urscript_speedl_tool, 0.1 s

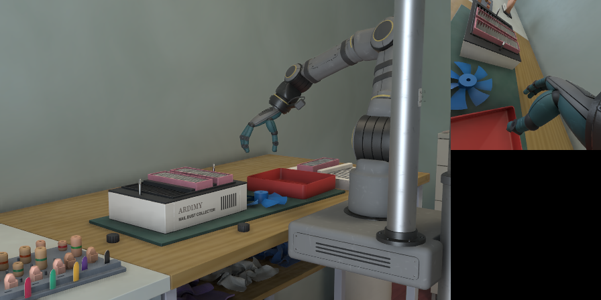R 94 256 1664, 0 100 0, -100 0 -5, 62, tips 13 2 105, 18 76 105, 4 77 105. Base. Camera 385, 0 15 99, 100 1 0

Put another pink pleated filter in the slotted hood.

speedl(in_tool([0.150, 0.182, -0.025, 0.00, 0.03, -0.59]), a=5)
rq_move(59)
set_thumb([0.000, 0.000, 0.000])
set_index([0.000, 0.000, 0.000])
set_middle([0.000, 0.000, 0.000])
set_base([0.000, 0.000, 0.00])
